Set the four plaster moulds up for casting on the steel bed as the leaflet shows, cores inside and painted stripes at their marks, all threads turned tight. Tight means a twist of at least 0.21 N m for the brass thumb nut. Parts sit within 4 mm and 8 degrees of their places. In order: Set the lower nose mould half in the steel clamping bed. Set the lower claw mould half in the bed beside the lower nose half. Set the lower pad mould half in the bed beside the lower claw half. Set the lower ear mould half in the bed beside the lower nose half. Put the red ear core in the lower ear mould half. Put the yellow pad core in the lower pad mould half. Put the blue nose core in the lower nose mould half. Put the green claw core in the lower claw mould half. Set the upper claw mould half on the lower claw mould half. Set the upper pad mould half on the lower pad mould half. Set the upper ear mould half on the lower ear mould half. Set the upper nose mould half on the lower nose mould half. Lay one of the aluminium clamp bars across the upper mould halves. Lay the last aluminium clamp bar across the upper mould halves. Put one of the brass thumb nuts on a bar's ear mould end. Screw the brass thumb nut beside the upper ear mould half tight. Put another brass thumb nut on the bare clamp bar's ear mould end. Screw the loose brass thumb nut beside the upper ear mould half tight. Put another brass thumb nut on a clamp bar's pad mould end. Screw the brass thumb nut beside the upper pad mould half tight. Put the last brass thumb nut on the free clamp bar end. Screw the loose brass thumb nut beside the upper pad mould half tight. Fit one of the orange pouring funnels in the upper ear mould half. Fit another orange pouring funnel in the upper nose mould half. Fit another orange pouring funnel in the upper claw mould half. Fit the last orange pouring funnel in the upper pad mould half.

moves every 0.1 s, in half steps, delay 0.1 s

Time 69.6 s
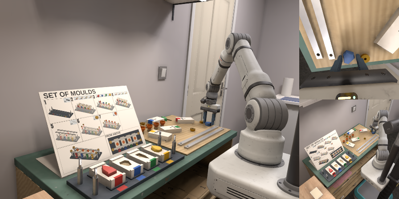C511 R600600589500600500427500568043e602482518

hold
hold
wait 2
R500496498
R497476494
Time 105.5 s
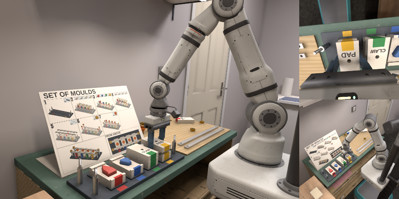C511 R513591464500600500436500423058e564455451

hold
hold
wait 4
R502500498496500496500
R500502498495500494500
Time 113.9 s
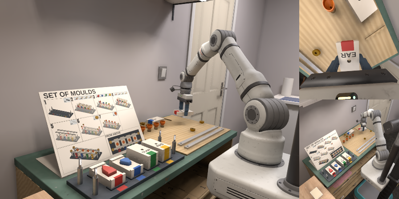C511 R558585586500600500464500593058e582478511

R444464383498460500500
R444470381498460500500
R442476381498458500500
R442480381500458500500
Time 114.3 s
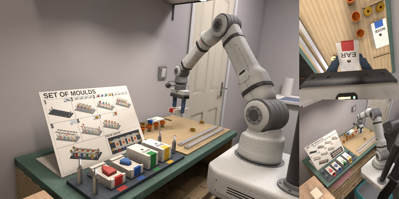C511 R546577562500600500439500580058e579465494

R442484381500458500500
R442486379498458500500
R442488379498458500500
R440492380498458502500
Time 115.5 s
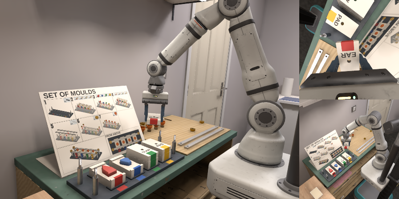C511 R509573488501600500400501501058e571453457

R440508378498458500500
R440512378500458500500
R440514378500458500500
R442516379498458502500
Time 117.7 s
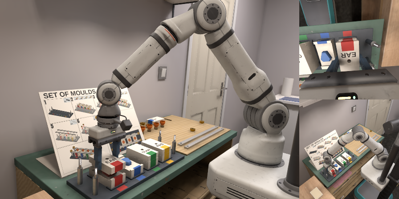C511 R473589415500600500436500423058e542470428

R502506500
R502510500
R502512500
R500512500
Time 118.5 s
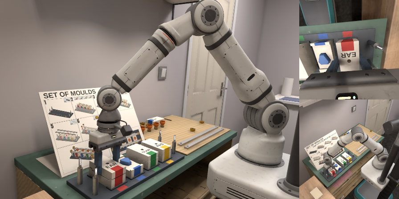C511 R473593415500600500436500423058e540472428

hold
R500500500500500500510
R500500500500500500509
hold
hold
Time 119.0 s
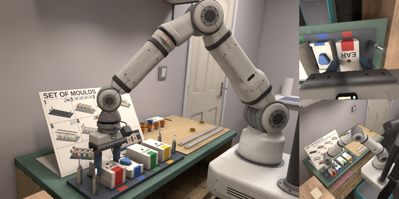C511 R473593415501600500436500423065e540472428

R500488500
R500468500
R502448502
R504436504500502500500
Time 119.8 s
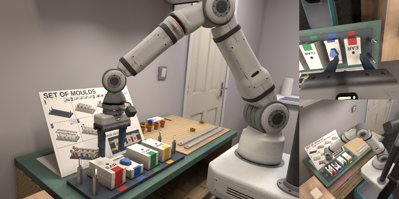C511 R478578421500600500432500427067e550463432

R575482609500532500500
R573488613500532498500
R570492616500532498500
R566496620502532498500
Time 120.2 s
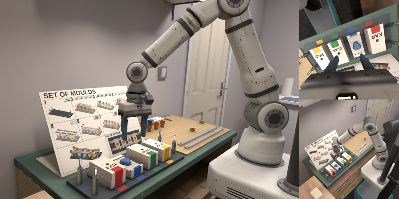C511 R494574443500600499417500444067e564455442

R562498622502532500500
R558500623502534500500
R553502627502534498500
R547504628502534498500
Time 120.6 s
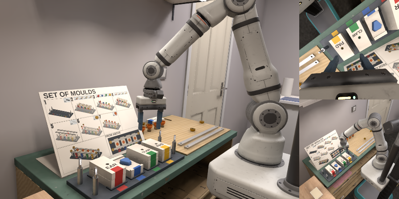C511 R507573467500600499406499465067e573452450

R541506630500534498500
R537506632502534500500
R531508635502534500500
R525510635502534498500
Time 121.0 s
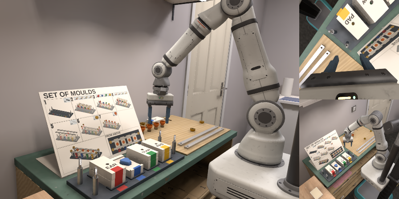C511 R516574494500600499401500489067e575453460

R521514636502534498500
R514514638502534500500
R510516637502534500500
R504518637502532500500
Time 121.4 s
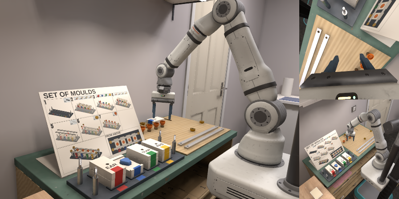C511 R521576522500600499401500513067e572457473

R498520638502532500500
R494522638500532500500
R490526636500532498500
R485530633502532498500
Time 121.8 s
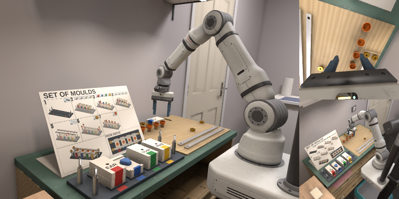C511 R522580550500600499407500536067e567467490

R481534627502530500500
R480536617502528500500
R482540595502522500500
R484540567502516500500
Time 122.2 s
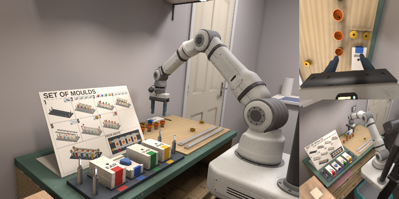C511 R519586576500600499417501555067e562484507

R489532539
R494520520
R497510506500502500500
R500504500
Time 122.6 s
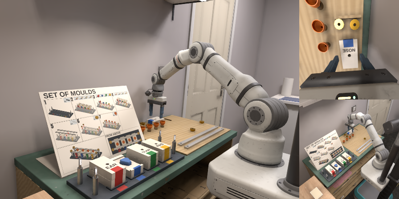C511 R516593586500600500421501561067e560495514

hold
hold
hold
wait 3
R500514500
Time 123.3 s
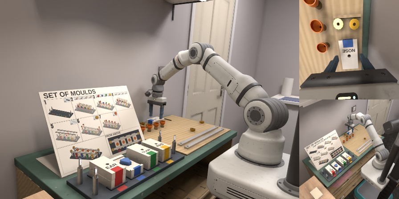C511 R516593586500600499421501562067e560495515

R500530500
R500540500
R500534500
R500520498
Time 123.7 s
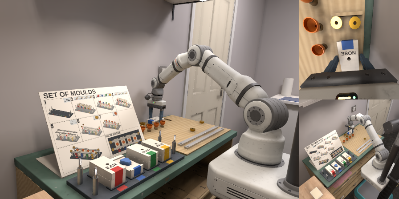C511 R516599586501600499421501562067e559498516

hold
R500500500
hold
R500500500500500502485
hold
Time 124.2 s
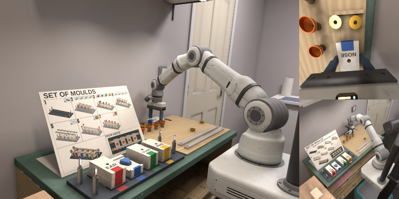C511 R516601586500600499421501562067e559499516

hold
hold
R500494500
R502474496500498500493
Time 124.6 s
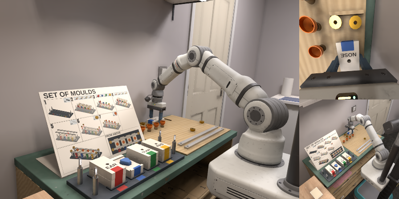C511 R516601586500600499421500562058e559499516

R505450488502496500504
R513426461502490500500
R522414430500482498500
R528420402500474498500
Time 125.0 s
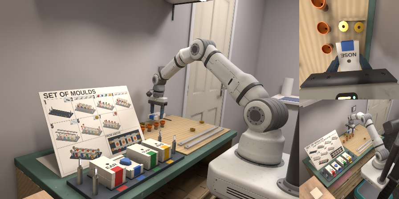C511 R518590581500600500418499558058e561491512

R530436386498470500500
R527450376498468500500
R523460371498466500500
R519468367500464500500
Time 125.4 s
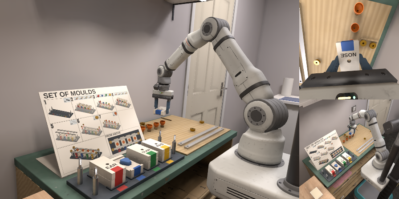C511 R524578557500600500408500539058e568471496

R514476365498464500500
R508480364498464500500
R500484363498462500500
R494488363500462500500
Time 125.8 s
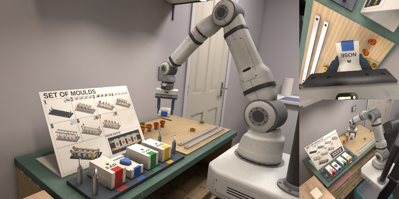C511 R526573529500600500401500514058e574458477

R488492362500462498500
R479496364498462500500
R473500365498460500500
R465504367498460500500
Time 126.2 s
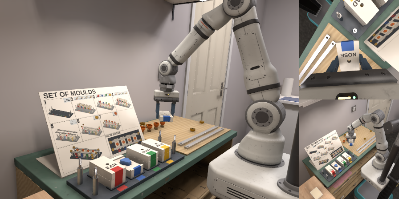C511 R523572501500600500401500486058e578452462

R459506368498462500500
R453508370498464500500
R447510373498462500500
R440514376498462500500
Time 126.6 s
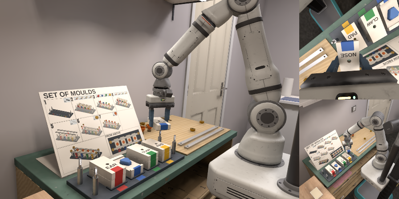C511 R514574474501600501408501460058e577451452

R434518378498464502500
R430524382498464502500
R427528385498466500500
R429534396498468500500
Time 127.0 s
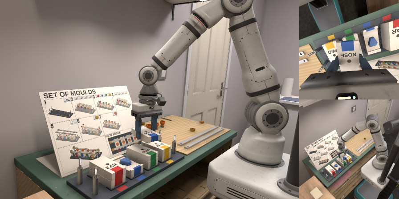C511 R500578450500600500422500437058e568453445

R433538410500472500500
R447540433500480502500
R464538455498486502500
R482526478
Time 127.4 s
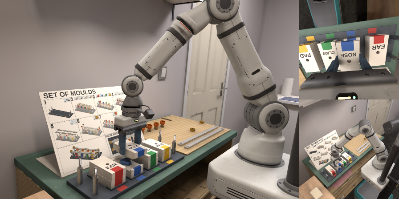C511 R488586433500600501434501425058e554460438

R493514493
R498506498500500500500
hold
hold
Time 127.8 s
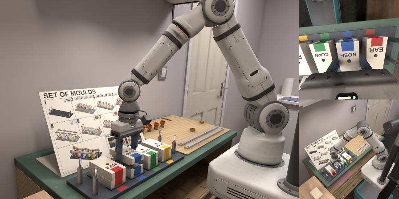C511 R486589431500600500436500423058e550463436

hold
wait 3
R502500500
R502504500
R502508500
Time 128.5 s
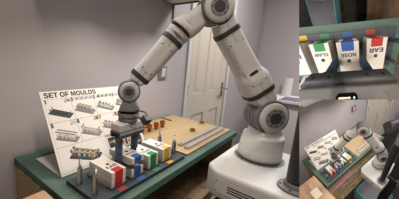C511 R487589431500600500436500423058e550463436

R500510500
R500512500
R500512500
R500512500
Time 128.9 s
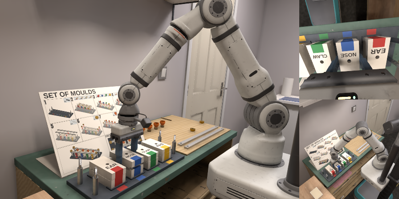C511 R487592431500600500436500423058e548464436

R500510500
R500506500
hold
R500500500500500500500
hold
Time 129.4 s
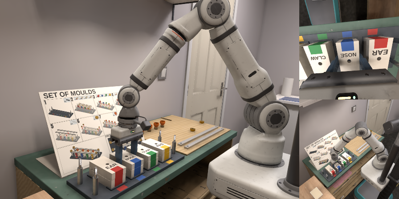C511 R487593431501600500436500423058e547465436

R500502500500500500510
R500502500500500500506
hold
R500500500
R502494500
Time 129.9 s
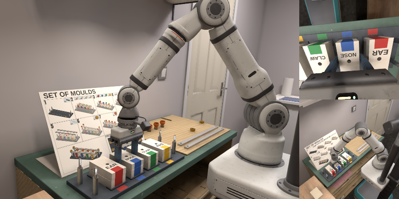C511 R487594431501600500436500423064e547465436

R500478500
R500458500
R502442504500502500500
R509438515500506500500
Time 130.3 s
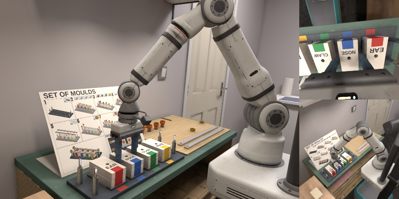C511 R487588431500600500436500423064e549463436

R526448546500516500500
R545462582500528500500
R561474606500538498500
R569482612500542498500
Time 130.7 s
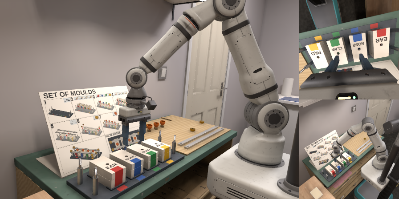C511 R493578443500600499425500434064e560457441

R575488613500544500500
R579492613502544500500
R583494611502544498500
R585498610502544498500
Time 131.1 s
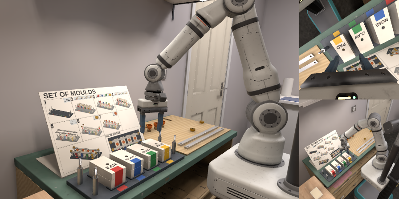C511 R509576467500600499408500460064e571452449

R587500608502546500500
R592502604502546500500
R596504600502544498500
R598508599502544498500
